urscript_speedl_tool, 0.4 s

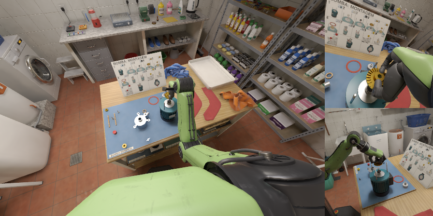R 45 536 444, -17 99 0, -2 0 100, 8, tips 18 30 106, 18 63 108, 6 44 63, -10 43 56. Base. Head -8 57. Camera 798, 0 84 55, 100 0 0

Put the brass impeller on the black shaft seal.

speedl(in_tool([-0.015, 0.000, 0.070, 0.00, -0.01, 0.02]), a=5)
rq_move(255)
set_thumb([0.000, 0.000, 0.000])
set_index([0.000, 0.000, 0.000])
set_middle([0.000, 0.000, 0.000])
set_ring([0.000, 0.000, 0.000])
set_base([0.000, 0.000, 0.000])
set_head([0.00, 0.00])
